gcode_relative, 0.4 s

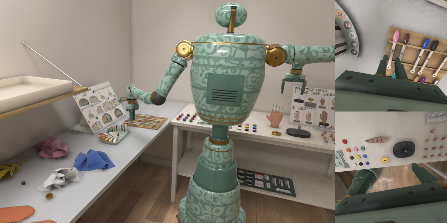R 319 -439 292, 0 0 -100, 0 -100 0, 110. L 138 617 50, 1 2 -100, 100 -7 1, 21. Base. Camera -1342 18 654, 92 21 -32, 23 -97 2

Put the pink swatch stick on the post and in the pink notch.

T2 G91 G1 X0.9 Y-1.0 Z-21.5
